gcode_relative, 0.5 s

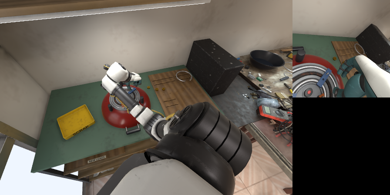R 443 -427 176, 0 0 -100, 7 -100 0, 32, tips 15 23 124, 23 70 125, 6 70 125, -10 40 66, -22 39 60. Base. Head -51 51. Camera 39 -63 732, 40 -49 -78, -78 -63 0

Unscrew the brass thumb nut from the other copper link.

G91 G1 X28.8 Y73.6 Z-4.9 A-0.1 B0.1 C-4.3 S32.3
